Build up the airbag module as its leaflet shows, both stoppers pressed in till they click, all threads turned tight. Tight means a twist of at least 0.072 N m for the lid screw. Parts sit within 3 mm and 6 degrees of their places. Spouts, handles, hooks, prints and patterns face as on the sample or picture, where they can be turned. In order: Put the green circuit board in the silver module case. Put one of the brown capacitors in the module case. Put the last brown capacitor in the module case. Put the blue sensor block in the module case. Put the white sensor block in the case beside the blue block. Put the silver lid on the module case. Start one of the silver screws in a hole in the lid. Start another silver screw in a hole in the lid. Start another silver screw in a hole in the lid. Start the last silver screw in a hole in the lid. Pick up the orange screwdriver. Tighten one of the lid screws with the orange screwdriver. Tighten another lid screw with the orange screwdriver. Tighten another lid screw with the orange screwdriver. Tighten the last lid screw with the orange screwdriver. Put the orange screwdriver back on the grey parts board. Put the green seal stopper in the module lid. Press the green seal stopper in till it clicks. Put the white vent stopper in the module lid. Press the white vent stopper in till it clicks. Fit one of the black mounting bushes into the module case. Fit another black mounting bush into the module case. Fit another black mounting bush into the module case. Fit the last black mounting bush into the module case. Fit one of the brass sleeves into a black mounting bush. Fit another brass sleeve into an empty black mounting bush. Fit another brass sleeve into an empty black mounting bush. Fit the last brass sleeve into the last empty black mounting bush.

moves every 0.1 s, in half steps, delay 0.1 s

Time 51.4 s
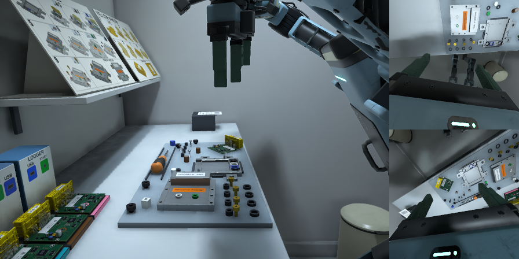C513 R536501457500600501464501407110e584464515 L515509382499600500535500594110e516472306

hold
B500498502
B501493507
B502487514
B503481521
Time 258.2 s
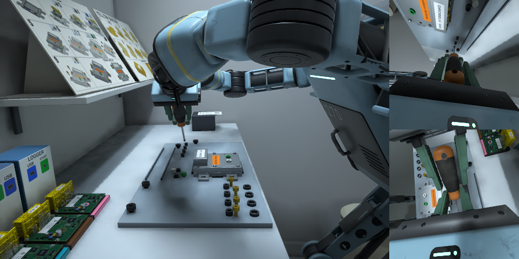C513 R489539443495575434400499506027e540521535 L487535442503571571400499505047e528488338

R500498500
L499492492
L500476477
L496456456e518482470
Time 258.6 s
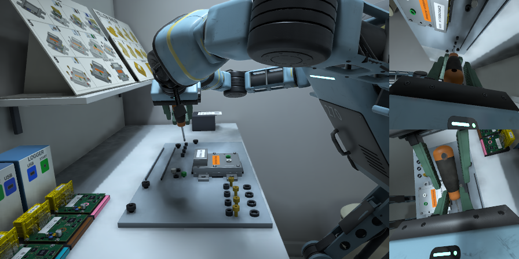C513 R489539443495575434400499506027e540521535 L487534440503571571400499505048e528488338

L494440438e526476460
L496444431498502501500e529480457
L502468431494502500500
R494508502506500500500 L504494432483500500500
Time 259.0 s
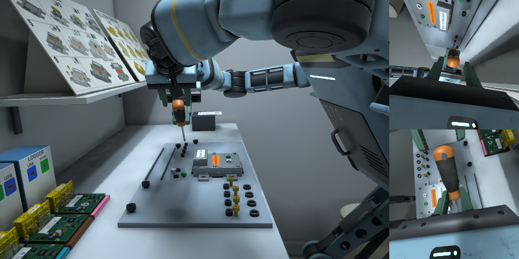C513 R489539443495575434400499506027e540521535 L487523429503571570400498506048e533484329

R484520508521500499500 L506508430473500502500
R476532511531500497500 L507514427465500503500
R473534512533502496500 L508520420462500501500e523468487
R471536515535502497500 L509524415463500503500e524472485
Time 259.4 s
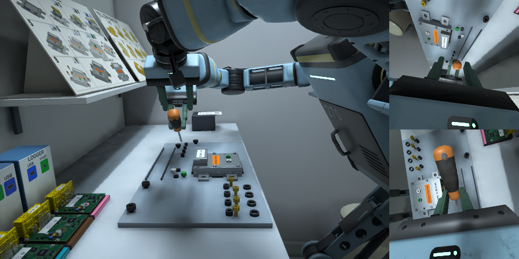C513 R485544445496585447400499506027e538518530 L488524411502585553400499506048e538480324

R471534515535502497500 L510522413463500503500e520490480
R471534515535500497500 L509522411464500501500e516502479
R471534515537500497500 L507522412462500501500e515500482
R475532514537502497500 L507520412463500503500e514506480
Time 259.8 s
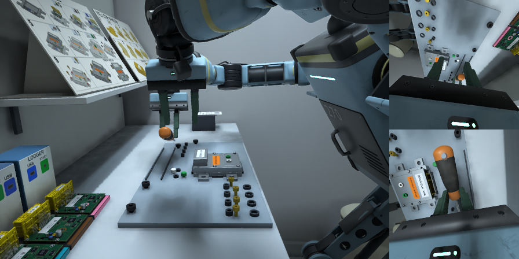C513 R478552448497596472400499507027e533513520 L491529391500596528400499506048e543477320

R480528514535502497500 L511518415465500503500e513510478
R483528513531500497500 L509516426469498503500e508516482
R484522508521500499500 L505510451477500502500e504514488
R488528507512500498500 L503506473487500500500
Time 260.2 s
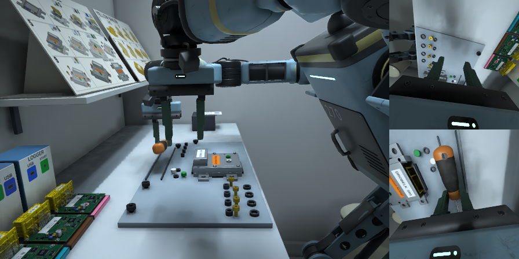C513 R474558451499600496400500508027e530509507 L493533374498600504400498505048e546479315

R491538505 L501502491496500500500
R494540502
R496526501 L500500500
R500514500
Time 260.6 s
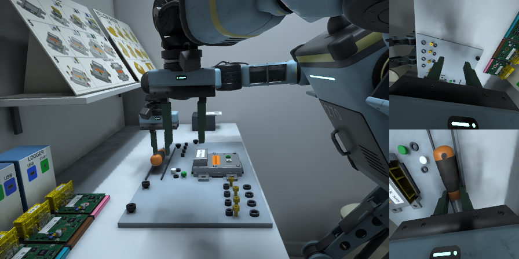C513 R472565451500600500400500508027e530512503 L493533372499600500400499505048e546480315

R500506500501500502500
R500500500
hold
hold
hold
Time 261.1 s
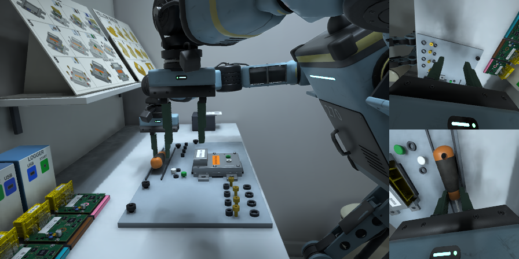C513 R472567451499600500400499508027e530513503 L493533372499600500400499505048e546480315

R500502500
R500506500
R500508500
R500508500
R500508500
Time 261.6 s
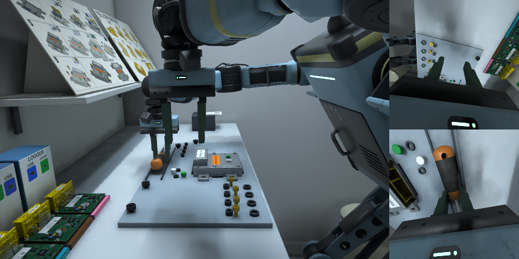C513 R472568451499600500400499508027e530514503 L493533372499600500400499505048e546480315

R500508500
R500508500
R500508500
R499506498
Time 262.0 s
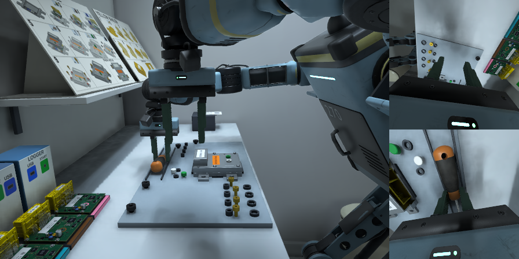C513 R471570452499600500400499508027e530515503 L493533372499600500400499505048e546480315

hold
R500502500
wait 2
R500502500500500500512
hold
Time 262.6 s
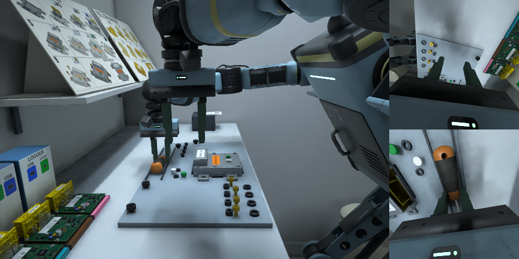C513 R471570451499600500400499508027e530515503 L493533372499600500400498505048e546480315

hold
hold
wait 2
R500478500 L499506520500516500479
R501452502 L496514542500536500500
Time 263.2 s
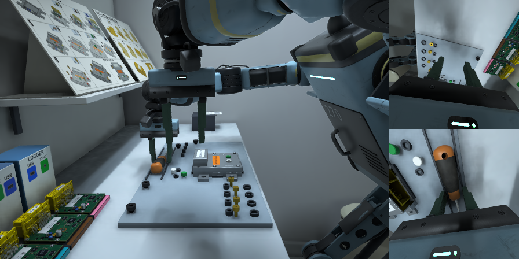C513 R471571451499600500400499508038e530515503 L493533372499600500400499505048e546480315

R507426512 L496520563500552500500
R518418525 L495524577500564500500e461504549
R535434549 L494526581498570501500e460500558
R553460572 L495526583500570500500
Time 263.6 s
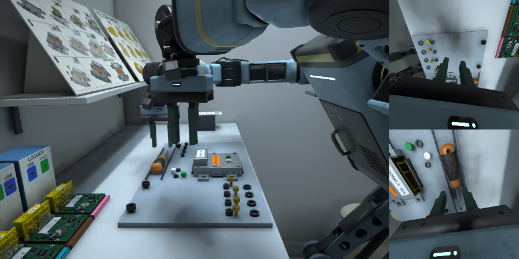C513 R473559453499600500400499508039e530508507 L492537382499600500406499535027e539481323

R561480584 L496526585500568500500
R564490585 L494528588500568500500
R564494585 L493530590500568500500
R564498585e554498593 L494532588500568500500e469516576
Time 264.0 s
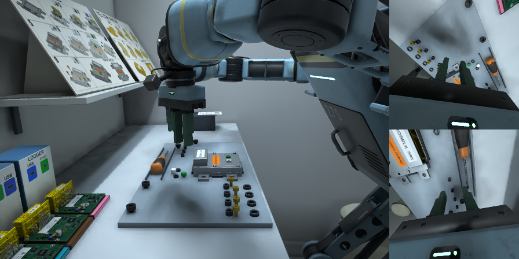C513 R486550471498600500400498507039e537506529 L490544404499600500443500582027e530484337

R564500585e559498589 L495534579500568500500e474518567
R566502584e565502582 L497536565501564502500e481524556
R564504585 L496542546503546501500e485526540
R564506585 L499542530502528499500
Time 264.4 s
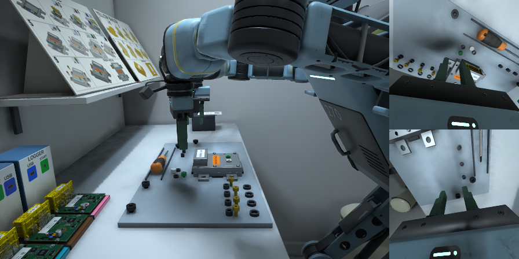C513 R500550490498600500400498508039e549506549 L489551421499600499490500600027e523488352

R564508585 L499534513500516500500
R563508583 L500520504
R554512570 L500508500500502500500
R541516553
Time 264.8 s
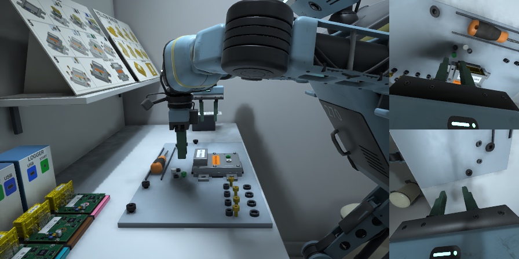C513 R512552507499600500400499507039e567508565 L489558425499600500505500600027e522493356

R523516532
R509514514
hold
hold
